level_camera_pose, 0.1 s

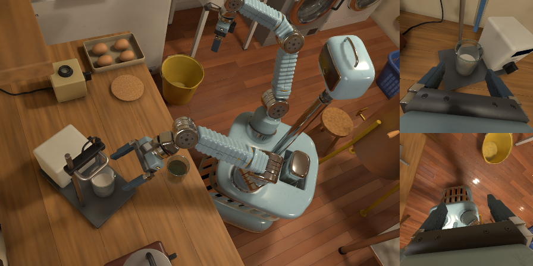R 290 1018 1051, 0 100 0, 33 0 94, 94. L -43 933 381, -74 56 -36, -43 0 90, 94. Camera 1936, 17 85 49, 98 -20 0
R572754513500600500533500594094 L489733345426556464457500590094

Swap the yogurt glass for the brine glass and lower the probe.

L481739341425556464457500590094
